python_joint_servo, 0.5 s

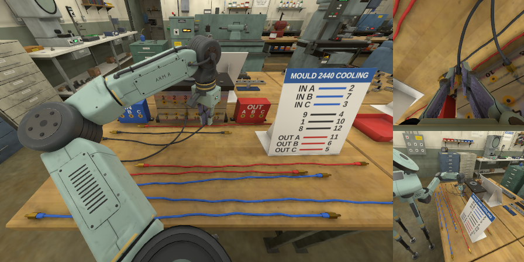R joints -40 111 66 108 -114 -96 -18, 639 -169 91, 10 -13 -99, 84 55 1, 13. Torso joints 538. Base. Head -14 41. Camera 238 -21 406, 73 -19 -66, -25 -97 0
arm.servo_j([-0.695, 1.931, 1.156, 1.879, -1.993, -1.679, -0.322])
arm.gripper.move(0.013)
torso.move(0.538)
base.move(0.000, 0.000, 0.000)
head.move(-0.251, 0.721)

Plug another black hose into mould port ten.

arm.servo_j([-0.729, 1.945, 1.161, 1.885, -1.954, -1.686, -0.664])
arm.gripper.move(0.000)
head.move(-0.252, 0.718)
